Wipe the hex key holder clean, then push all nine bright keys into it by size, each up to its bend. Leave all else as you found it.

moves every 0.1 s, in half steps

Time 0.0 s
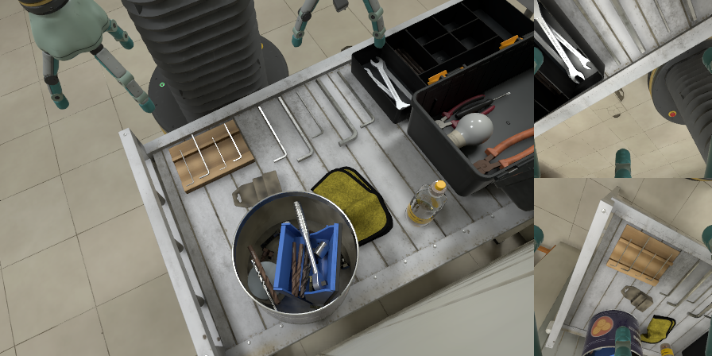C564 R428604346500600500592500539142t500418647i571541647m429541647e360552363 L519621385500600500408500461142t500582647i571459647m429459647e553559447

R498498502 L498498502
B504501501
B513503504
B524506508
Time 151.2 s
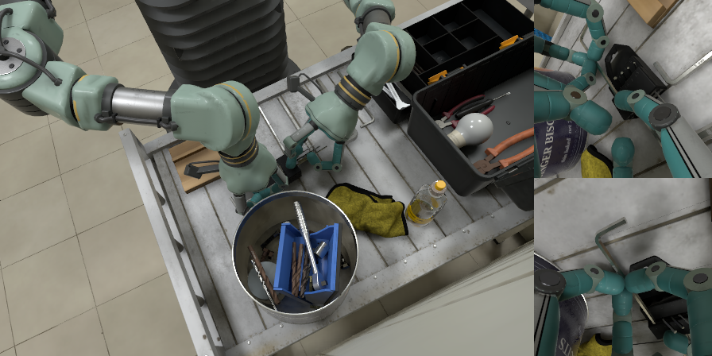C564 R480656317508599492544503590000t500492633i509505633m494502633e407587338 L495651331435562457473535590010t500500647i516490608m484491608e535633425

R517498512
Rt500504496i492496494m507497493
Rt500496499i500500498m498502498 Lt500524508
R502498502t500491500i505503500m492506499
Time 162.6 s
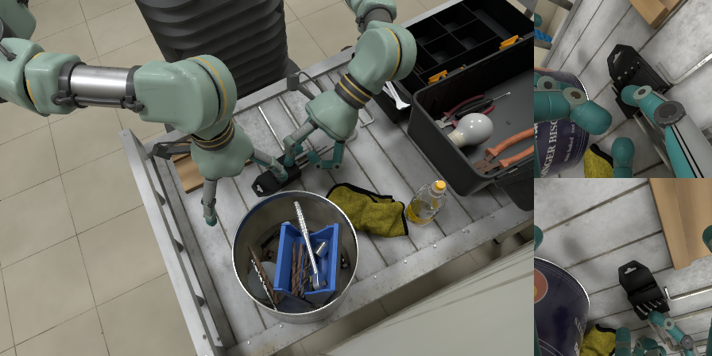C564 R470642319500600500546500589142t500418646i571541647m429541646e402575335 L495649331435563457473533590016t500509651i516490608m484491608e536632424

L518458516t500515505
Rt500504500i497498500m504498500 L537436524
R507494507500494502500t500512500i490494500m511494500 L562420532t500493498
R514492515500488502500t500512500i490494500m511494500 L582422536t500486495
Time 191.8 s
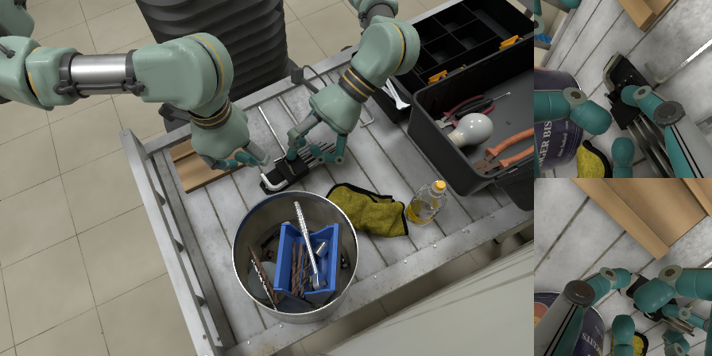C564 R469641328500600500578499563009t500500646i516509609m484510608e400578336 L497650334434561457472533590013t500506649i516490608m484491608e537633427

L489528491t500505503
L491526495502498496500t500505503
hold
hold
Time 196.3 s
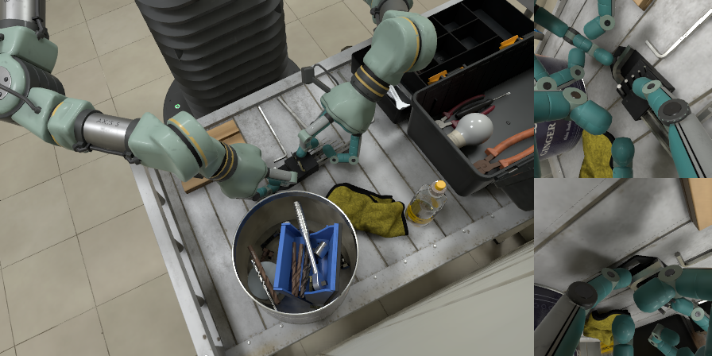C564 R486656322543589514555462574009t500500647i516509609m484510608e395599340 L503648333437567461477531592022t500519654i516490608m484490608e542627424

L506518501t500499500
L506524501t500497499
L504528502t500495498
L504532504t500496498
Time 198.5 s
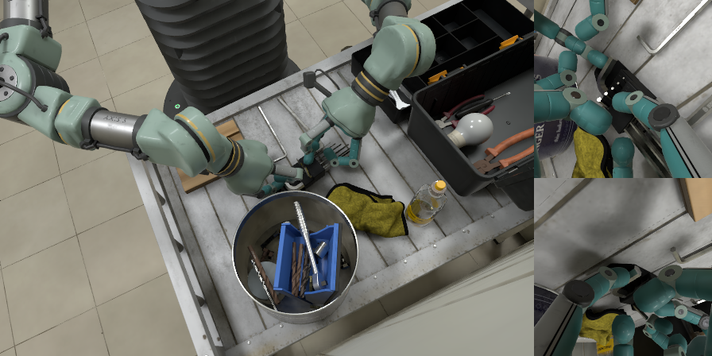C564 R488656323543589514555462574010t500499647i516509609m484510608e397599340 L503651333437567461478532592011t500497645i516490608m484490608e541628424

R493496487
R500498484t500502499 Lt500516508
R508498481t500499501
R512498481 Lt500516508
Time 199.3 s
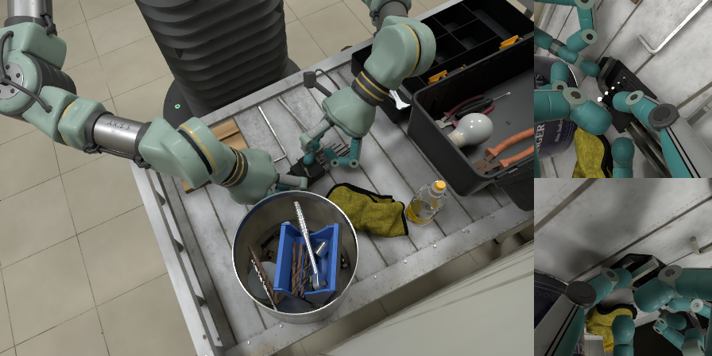C564 R490655319543589514555462574009t500500646i516509609m484510608e400598340 L503651333437567461477532592011t500498646i516490608m484490608e541628424

R509498507
R509498507 Lt500519508
R509498509
R511500509
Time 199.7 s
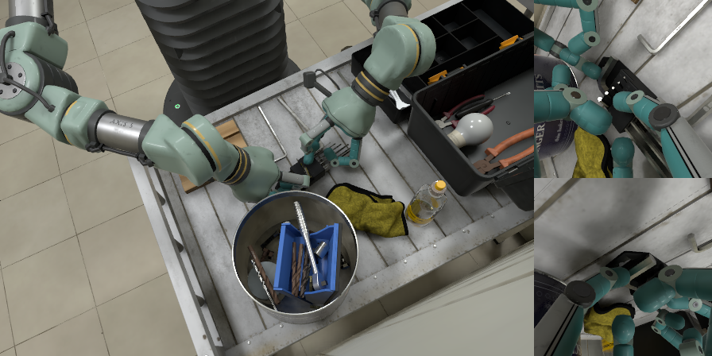C564 R491655320543589514555462574010t500499647i516509609m484510608e401598340 L503651333437567461477532592011t500498646i516490608m484490608e541628424

Lt500519508
Lt500520508
Rt500502499
Rt500502499
Rt500502499
hold
R505500506t500503499
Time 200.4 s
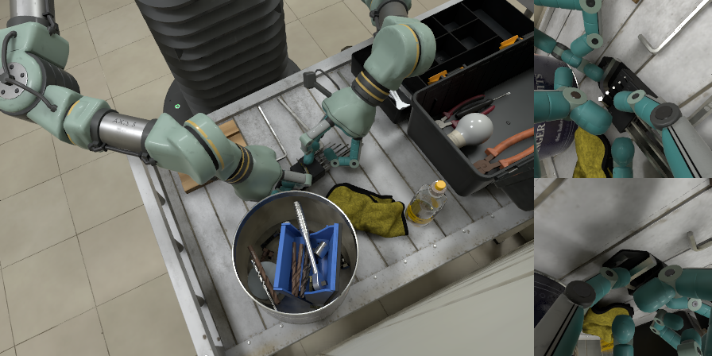C564 R492655320543589514555462574010t500499647i516509609m484510608e402599340 L503651333437567461477532592010t500499645i516490608m484490608e541628424

R507500507
R509500509
R513500511
R513500513
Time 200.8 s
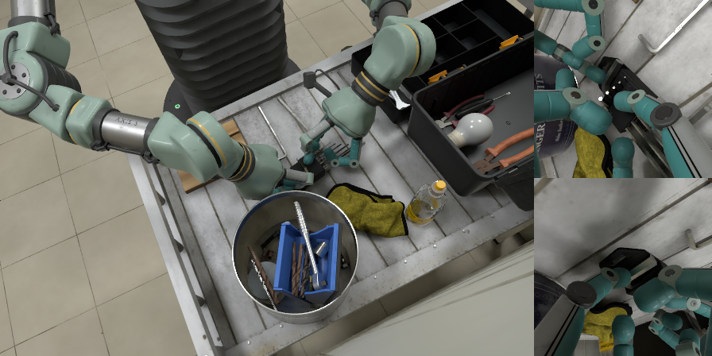C564 R493655321543589514555462574009t500500647i516509609m484510608e402599340 L503651333437567461477532592010t500499645i516490608m484490608e541628424

R513500513 Lt500520509
Rt500503498
hold
hold
R496500500t500505497
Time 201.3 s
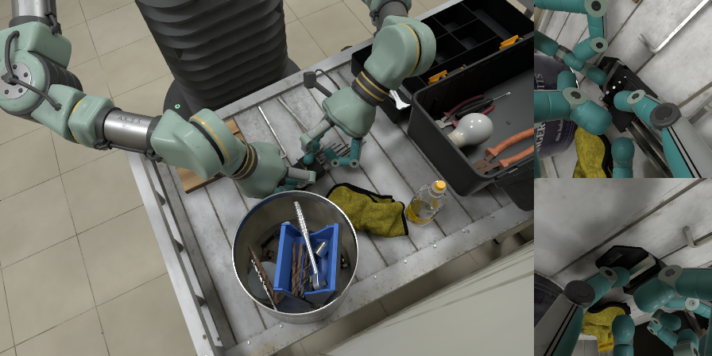C564 R493655322543589513555462574010t500498647i516509609m484510608e403599340 L503651333437567461477532592010t500499646i516490608m484490608e542628424

R485498495
R480498498t500505497
R479498508t500504498
R480500518t500499501
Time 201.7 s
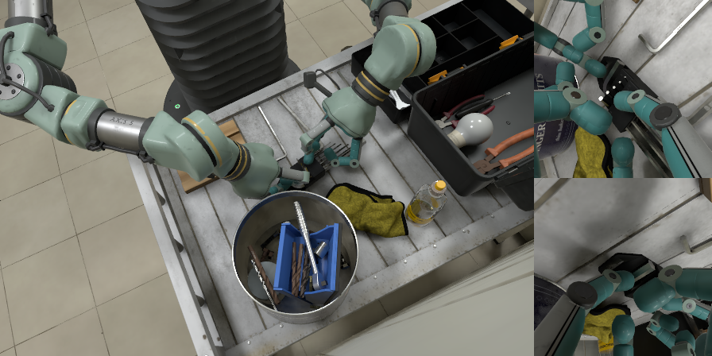C564 R490655322543589514555462574011t500503645i516509609m484510608e400599340 L503651333437567461477533592010t500499646i516490608m484490608e541628424

R480502524t500497502
R484502522
R489504513
R499502508
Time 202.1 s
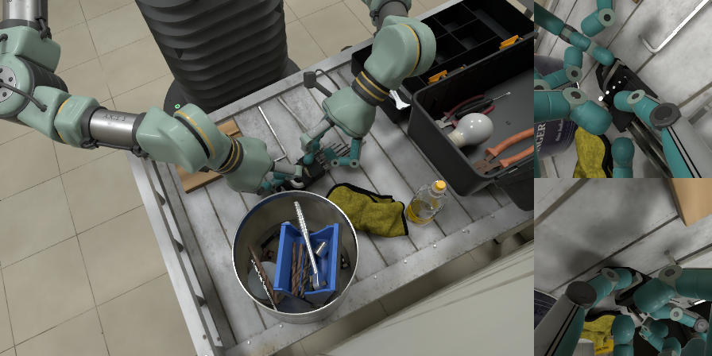C564 R488656325543589514555462574009t500501646i516509609m484510608e396600340 L503651333437567461477533592010t500499646i516490608m484490608e541628424

R505502508
R511498509 Lt500521509
R513496509
R513490507
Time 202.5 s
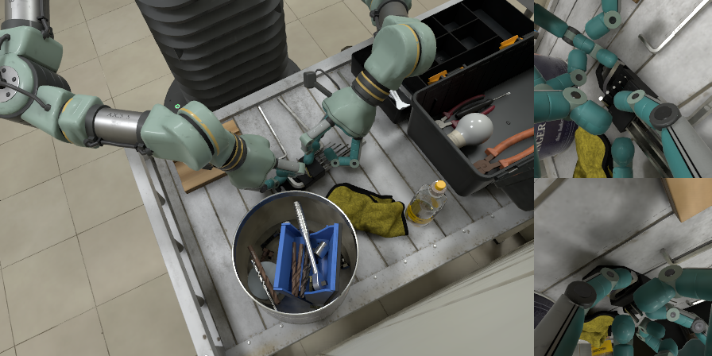C564 R489656326543589514555462574009t500500647i516509609m484510608e397600340 L503651333437567461477533592010t500499646i516490608m484490608e541628424

R510484503
R510480501
R510476497
R512474495t500504498
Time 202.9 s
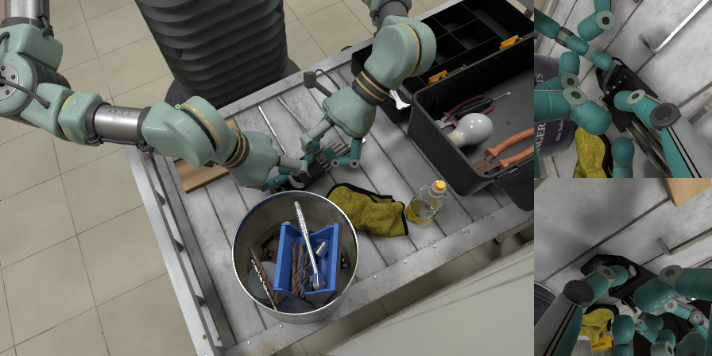C564 R490653326543589514555462574011t500497648i516509609m484510608e398599340 L503651333437567461477533592010t500499646i516490608m484490608e541628424

R511476493t500505497
R509480491t500503499
R509482489t500501500
R507486489t500499501
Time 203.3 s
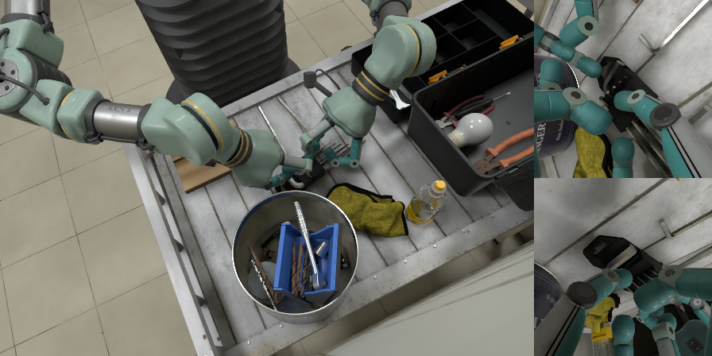C564 R492650324543589514555462574010t500501646i516509609m484510608e400596339 L503651333437567461477533592010t500499646i516490608m484490608e541628424

R505490491t500499500
R495494490
R487498487
R490512485
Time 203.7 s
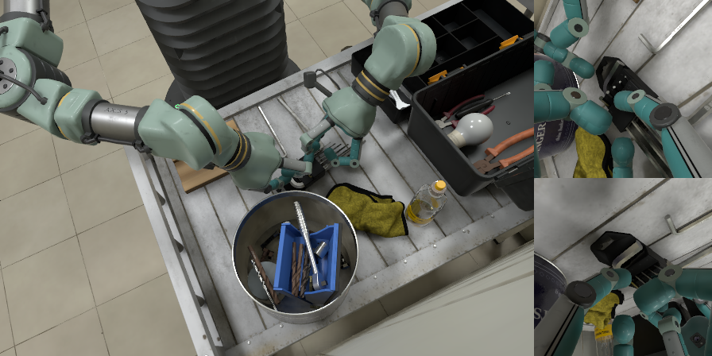C564 R491649322543589514555462574009t500500646i516509609m484510608e401595339 L503651333437567461477533592010t500499646i516490608m484490608e541628424

R501524486
R509522493
R508512499
R509502505 Lt500521509
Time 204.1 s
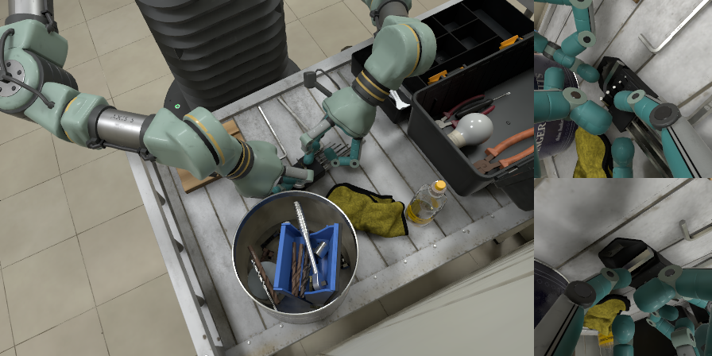C564 R492652321543589514555462574009t500500646i516509609m484510608e402597340 L503651333437567461477533592010t500499646i516490608m484490608e541628424

R509498507
R509498507
R507498505
R504498504
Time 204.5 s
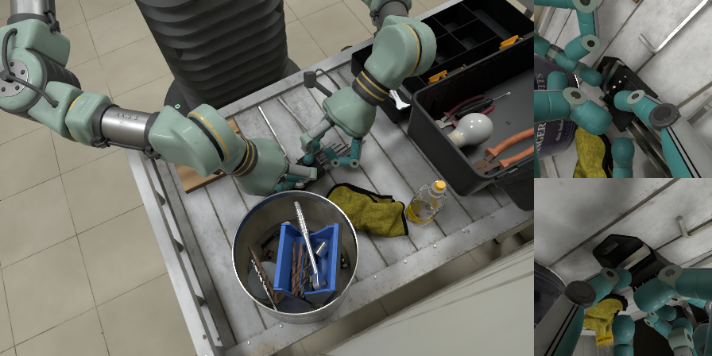C564 R494652322543589514555462574009t500500646i516509609m484510608e403597340 L503651333437567461477533592010t500499646i516490608m484490608e541628424

hold
hold
Lt500522509
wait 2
R498498504498508502500
R495498509499518506500 Lt500522508
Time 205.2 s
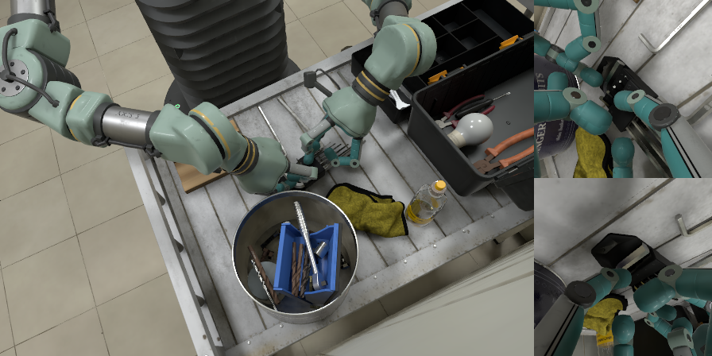C564 R494652322543590513557463573009t500500646i516509609m484510608e403597340 L504651333437567461477533592010t500499646i516490608m484490608e541628424

R493496515499530510500
R492496517499538514500
R492494517499542514500 Lt500521508
R492496517500542516500
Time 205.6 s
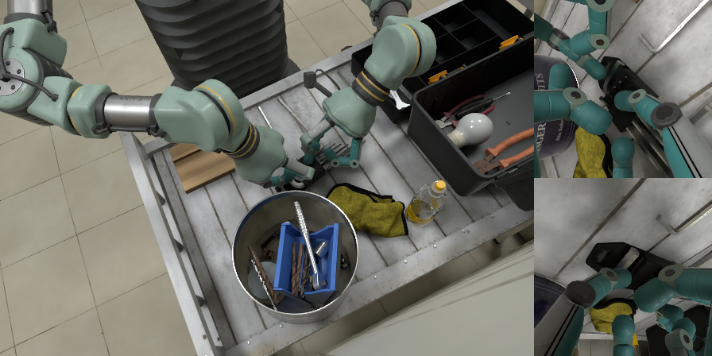C564 R492652325537593503575468558009t500500646i516509609m484510608e402596339 L503651333437567461477533592010t500500646i516490608m484490608e541628424

R490496519500542516500
R492496521500540516500
R490498525499532512500 Lt500520509
R491504529501522508500
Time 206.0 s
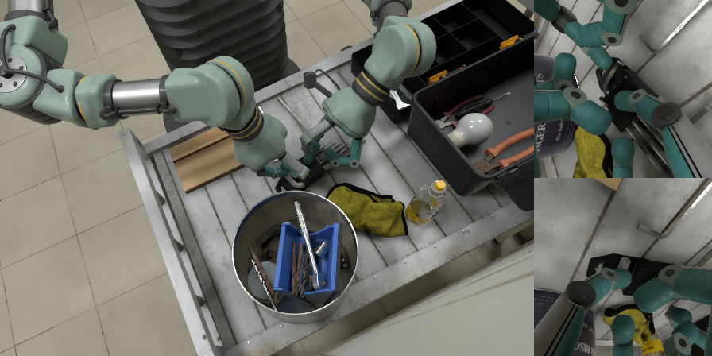C564 R490652328529596495588475540009t500500646i516509609m484510608e404595339 L503651333437567461477532592010t500500646i516490608m484490608e541628424

R489512529500512504500
R490518523
R495520515
R499518506
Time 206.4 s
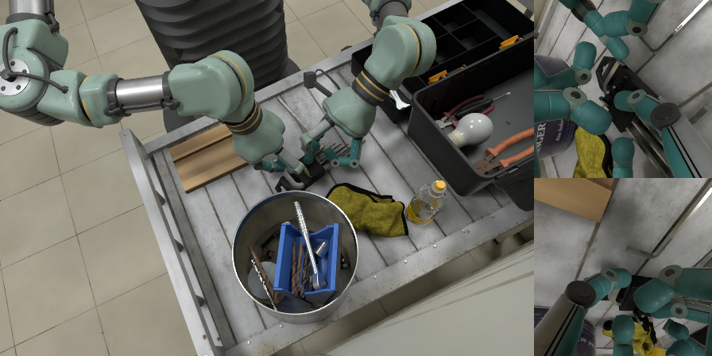C564 R489655332528596494590476537009t500500646i516509609m484510608e403597340 L503651333437567461477533592010t500499646i516490608m484490608e541628424

R502514500
R502506496
R505500493
R505498493
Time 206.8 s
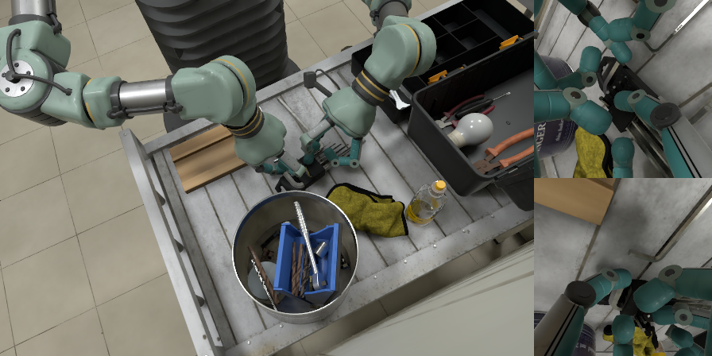C564 R490656331528596495590476537009t500500646i516509609m484510608e403598340 L503651333437567461477533592010t500499646i516490608m484490608e541628424

R505498493
R505498493
R503494494
R503488494
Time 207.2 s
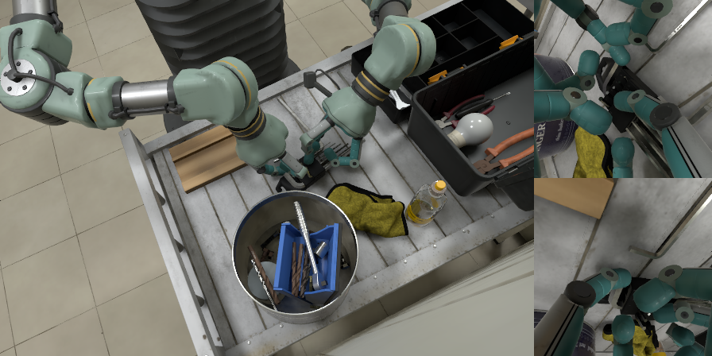C564 R490656331527596495590476537009t500500647i516509609m484510608e404598340 L503651333437567461477533592010t500499646i516490608m484490608e541628424

R503482494 Lt500521509
R503478494
R505478493t500501500
R505478491
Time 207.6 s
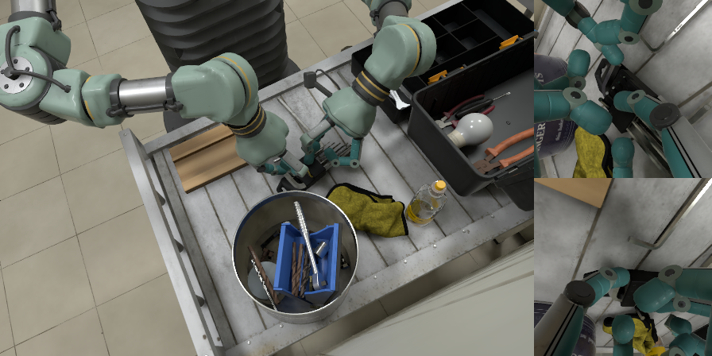C564 R491654330527596495590476537010t500498648i516509609m484510608e405596340 L504651333437567461477533592010t500499646i516490608m484490608e541628424

R507476491t500502499
R507476489t500503499
R509478489
R509482489t500503498 Lt500522510
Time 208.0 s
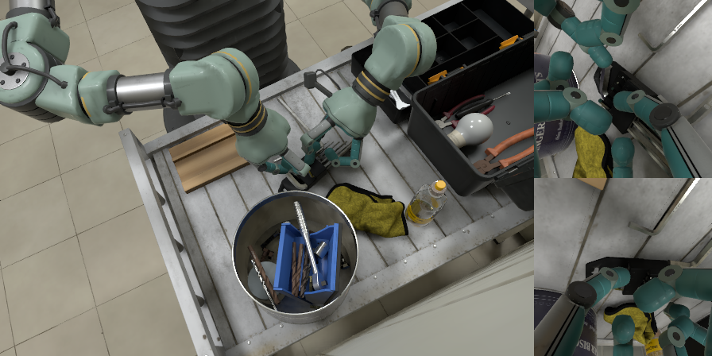C564 R491650328527596495590476537010t500499648i516509609m484510608e405594339 L504651333437567461477533592011t500499646i516490608m484490608e541628424

R509484489t500503498
R509486489
Lt500523509
Lt500524509
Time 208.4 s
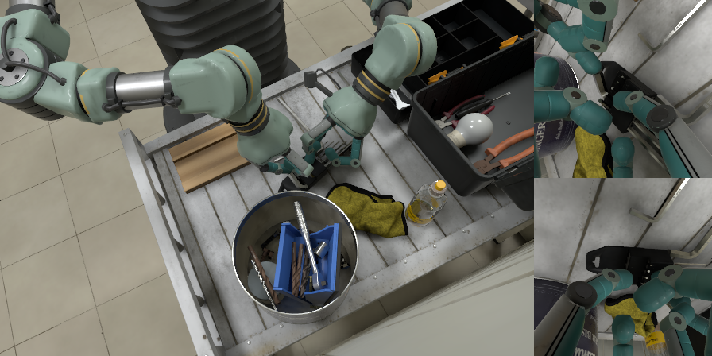C564 R493648327528596495590476537010t500502646i516509609m484510608e407592339 L504651333437567460477533592011t500498646i516490608m484490608e542628424

hold
Lt500525509
Rt500498501
Lt500526509
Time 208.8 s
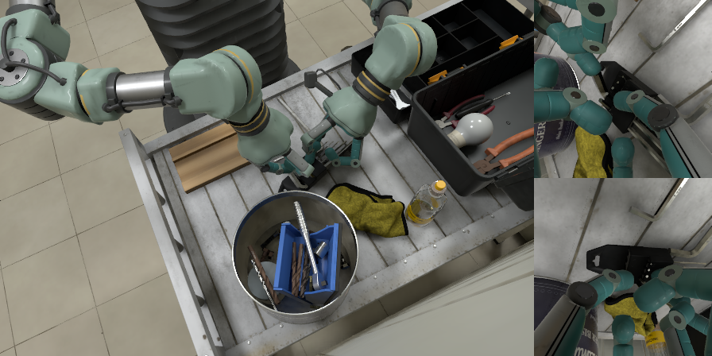C564 R493648327528596494590476537011t500503645i516509609m484510608e407592339 L504651333437567460477533592010t500499646i516490608m484490608e542628424

Rt500497502 Lt500525509
Rt500497502
R496502504t500496502
R493502507t500496502
R491504509494494499500t500496502
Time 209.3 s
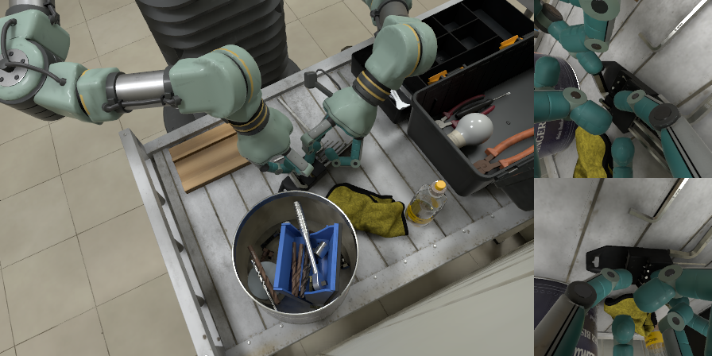C564 R492648327528596494590476537009t500500646i516509609m484510608e406592339 L504651333437567460477533592010t500499646i516490608m484490608e542628424

R491506509487486495500
R493508509481478492500t500500501
R493510509479476490500t500501500
R493510507479476490500t500502499
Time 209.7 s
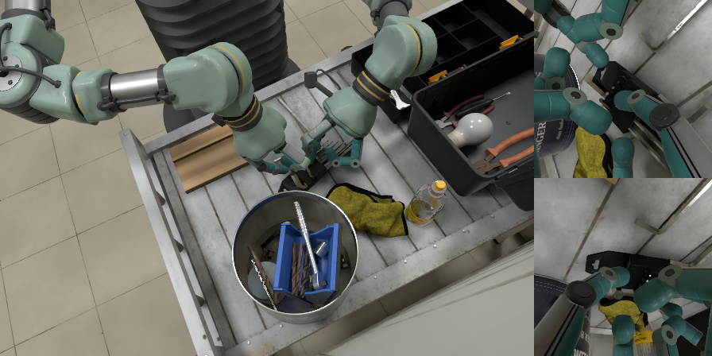C564 R491649328532594489584477548010t500499648i516509609m484510608e402594339 L504651333437567460477533592010t500499646i516490608m484490608e542628424

R494510505483480492500
R504516496489486493500
R513518489
R515512484
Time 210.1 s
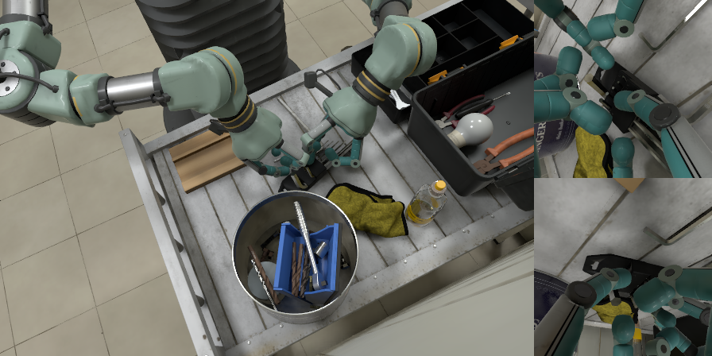C564 R492652328538591485578477558009t500500647i516509609m484510608e399597339 L504651333437567460477533592010t500499646i516490608m484490608e542628424

R511498489
R507488491
R503486492
R490492485
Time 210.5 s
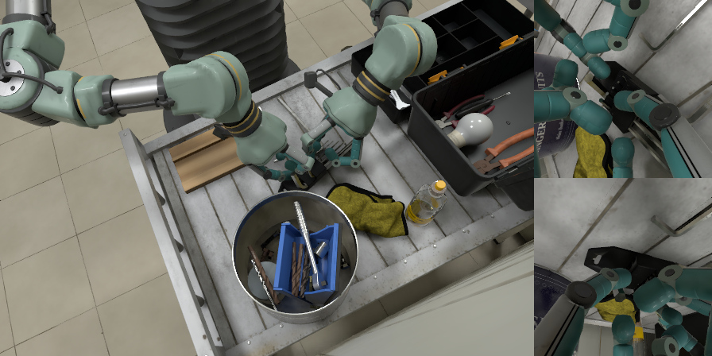C564 R493652326538591485578477558009t500500647i516509609m484510608e401597339 L504651333437567460477533592010t500499646i516490608m484490608e542628424

R480498478
R489504467 Lt500524508
R509508465
R520506476
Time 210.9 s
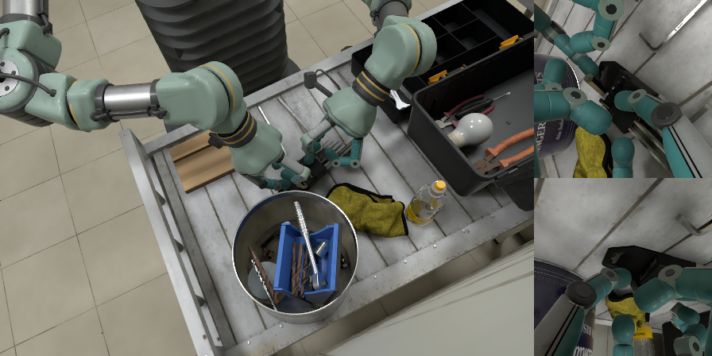C564 R492652321538591485578477558009t500500647i516509609m484510608e400597339 L504651333437567460477533592010t500500645i516490608m484490608e542628424

R517502492 Lt500524509
R513498505 Lt500523509
R509498509 Lt500522509
R509498509
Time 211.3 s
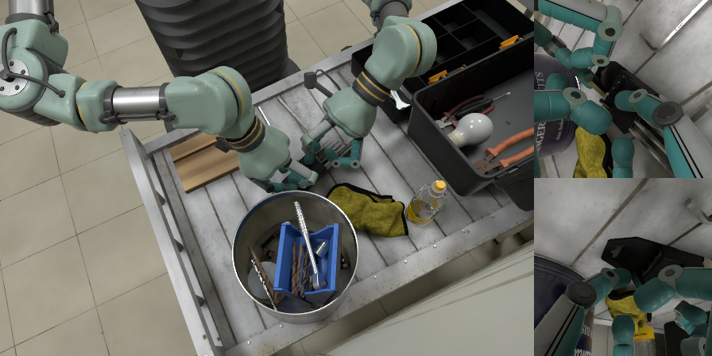C564 R495653320538591485578477558009t500500647i516509609m484510608e403597340 L504651333437567461477533592010t500500645i516490608m484490608e542628424

R507498509
Lt500521509
R505500506
Rt500503499
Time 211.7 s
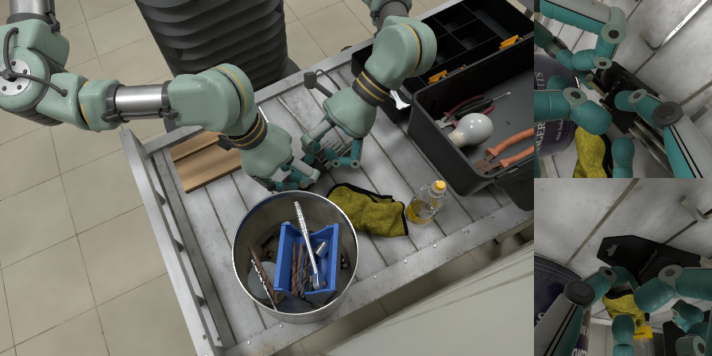C564 R495653321538591484578477558011t500498648i516509609m484510608e403597340 L504651333437567461477532592010t500500645i516490608m484490608e542628424

Rt500504498 Lt500520509
hold
L497516506
R498496502t500505498 L496506504
R494492501t500505497 L496494502
R490476499 L496484502t500520509
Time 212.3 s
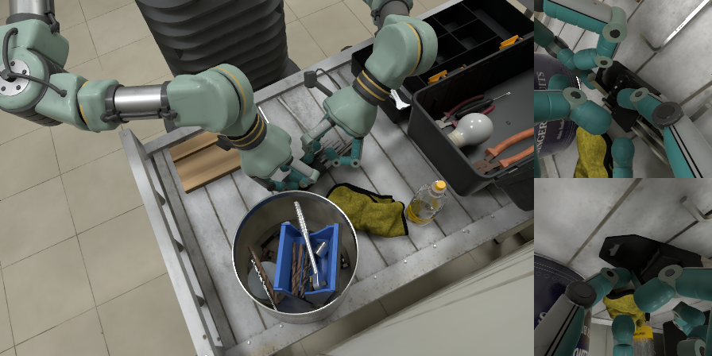C564 R495652321538591485578477558009t500501646i516509609m484510608e403597339 L504650333438568461477532592013t500505648i516490608m484490608e542628424

R486460499500500502500t500504498 L499476506
R490448505501498506500t500502499 L508454515t500514505
R499446512503494512500t500498501 L521428524t500506502
R514456519508490519500 L535402533t500492498e541464504
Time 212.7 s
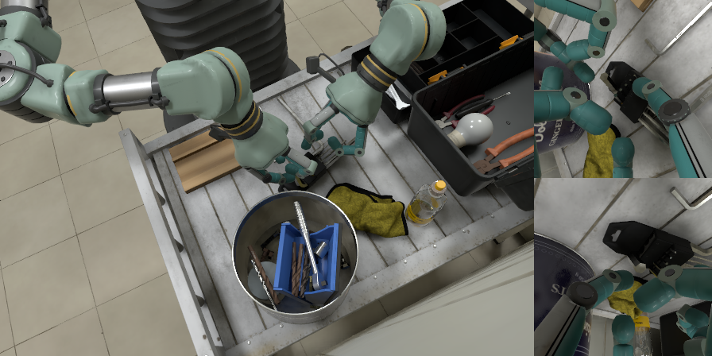C564 R494644321534593486578480559010t500502646i516509609m484510608e403591338 L506641335438568462477531592022t500519654i516490608m484490608e545625424

R526466523511486527500 L542396538498502500500t500486495
R535474527513484533500t500499501 L540412534494508497500t500485494
R535476527514484535500 L531434525487514491500t500489495
R528480521511486529500 L518462514481522488500t500494497
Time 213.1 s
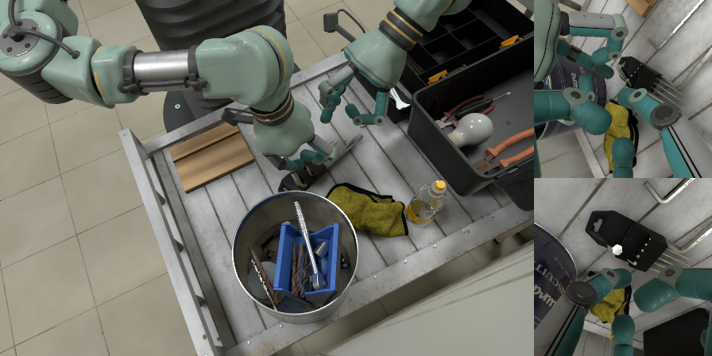C564 R499640326516599496575490565009t500500647i516509609m484510608e417581339 L512627340438568461483536592011t500502648i516490608m484490608e552618426

R520486516508490521500 L509482505474528485500
R509492509 L504492498472532483500t500499499
L504496496470532481500
L504498496470530481500
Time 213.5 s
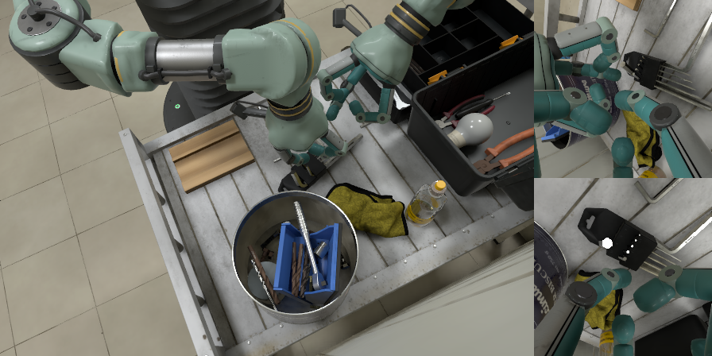C564 R501639327510600499573493568009t500500647i516509609m484510608e426577341 L514626340438568462505552585010t500500647i516490608m484490608e555615426

L502498498470530481500
R498496502500500500500 L504496498472530481500
L504496498472532481500
L504496498472532481500
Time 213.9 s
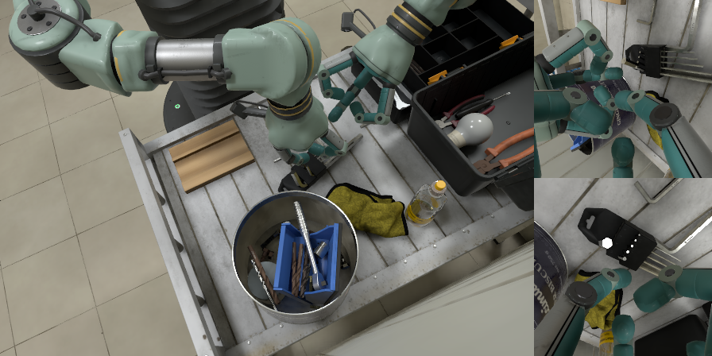C564 R501639327510600499573493568009t500500647i516509609m484510608e426577341 L515626339439569461526564572010t500500647i516490608m484490608e557614427

L504498498470532481500
L504498496470530481500
L504498496470530483500
L504496496472530483500
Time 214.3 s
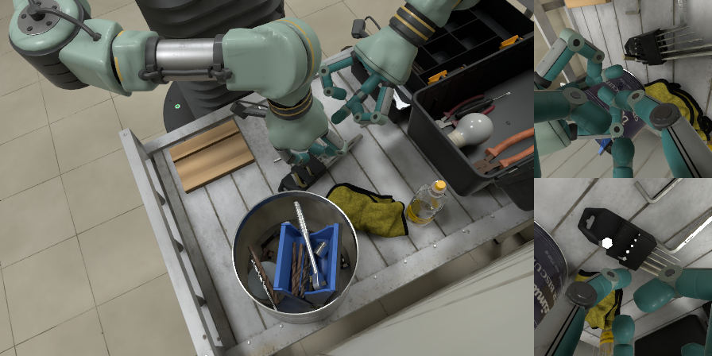C564 R501639327510600499573493568009t500500647i516509609m484510608e426577341 L516626338439569460546571553010t500500647i516490608m484490608e558612427

L504496498472532481500
L504496498470532481500
L504498498470532481500
L502498498470530481500
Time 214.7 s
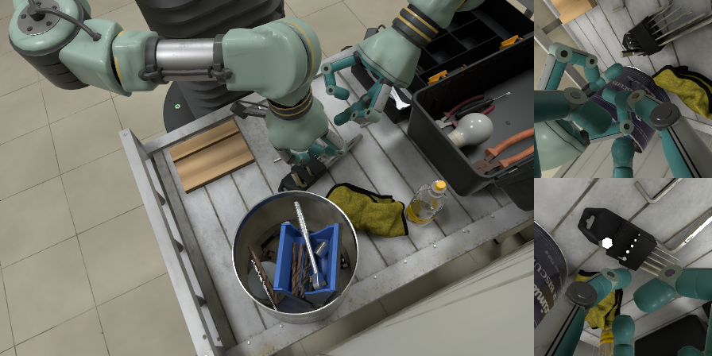C564 R501639327510600499573493568009t500500647i516509609m484510608e426577341 L517626338439569460563572529010t500500647i516490608m484490608e559610427

L504498498472530481500
L504496498472530481500
L504496498472532481500
L502496496470532481500
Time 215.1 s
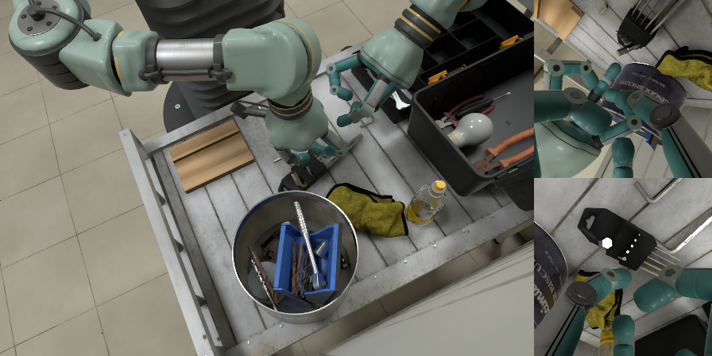C564 R501639327510600499573493568009t500500647i516509609m484510608e426577341 L518626337440569459574567504010t500500647i516490608m484490608e560608427

L504498496470532481500
L504498498472530481500
L504498498472530481500
L504496498472530481500
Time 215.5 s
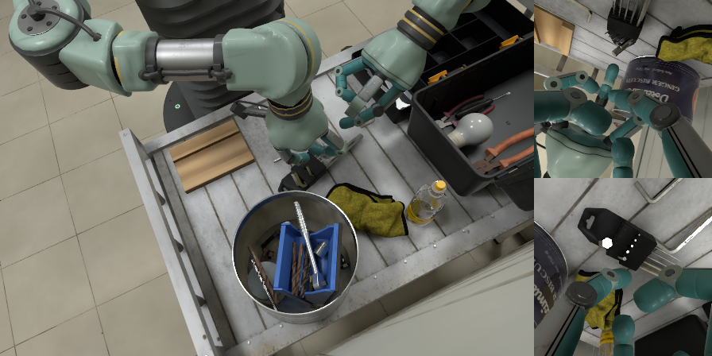C564 R501639327510600499573493568009t500500647i516509609m484510608e426577341 L519626336440569459580556478010t500500647i516490608m484490608e561607427

L504496496472532481500
L504496498472532481500
L502498498472532481500
L504498498472530479500
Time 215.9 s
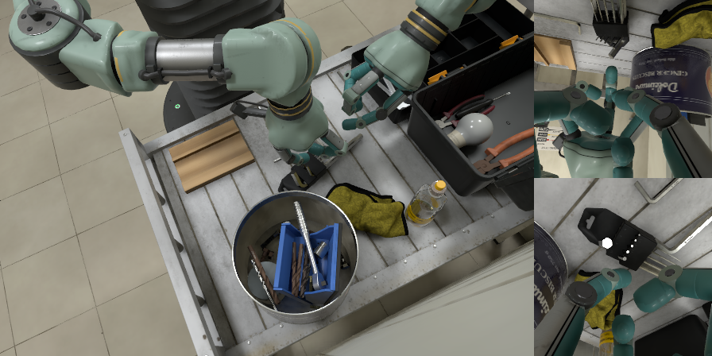C564 R501639327510600499573493568009t500500647i516509609m484510608e426577341 L520626335440569459579541454010t500500647i516490608m484490608e562605427

L502496496472530479500
L504496496472530479500
L504496496472532481500
L504498498472532481500
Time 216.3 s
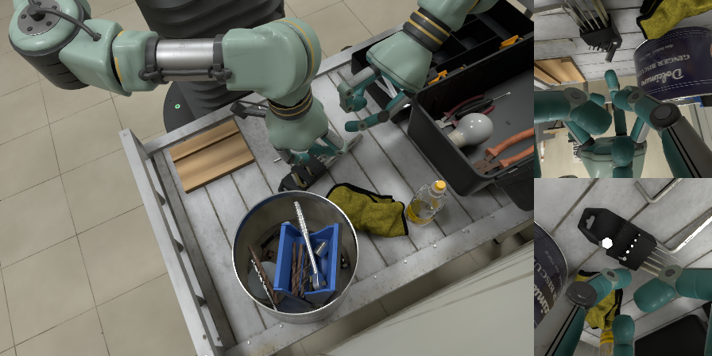C564 R501639327510600499573493568009t500500647i516509609m484510608e426577341 L521626334441569458572521434010t500500647i516490608m484490608e563603427

L502498498472530481500
L502496498472530481500
L504496498472530481500e495500494
L504496496472532479500
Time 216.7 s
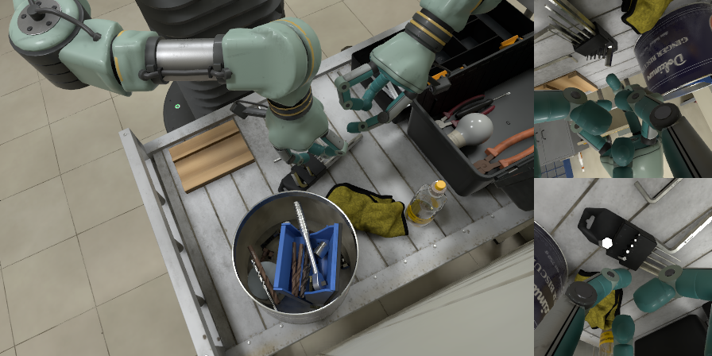C564 R501639327510600499573493568009t500500647i516509609m484510608e426577341 L521626334441569457559501420010t500500647i516490608m484490608e563603427

L504498496472532479500
L504498498472532481500
L504496498472530481500
L504496498472530481500
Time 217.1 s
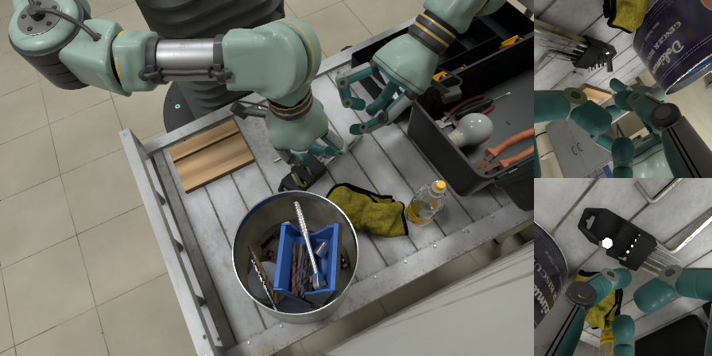C564 R501639327510600499573493568009t500500647i516509609m484510608e426577341 L522626333442569457542480411010t500500647i516490608m484490608e563602427

L504496498472530479500
L504498498472532479500
L504498498472532479500
L504496496472532479500
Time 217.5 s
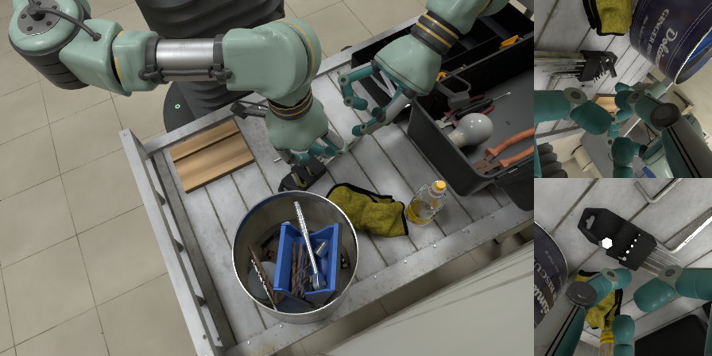C564 R501639327510600499573493568009t500500647i516509609m484510608e426577341 L524626332442569456520460411010t500500647i516490608m484490608e564601427

L502496498474530479500
L502496498474530479500
L502496498474530479500
L504496496472532481500
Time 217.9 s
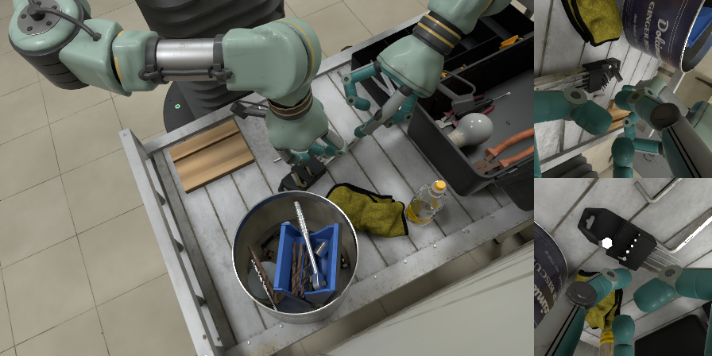C564 R501639327510600499573493568009t500500647i516509609m484510608e426577341 L524626331443569456498445417010t500500647i516490608m484490608e564599426

L504498496474530481500
L502498498482520486500
L498498500491510493500
L498496502
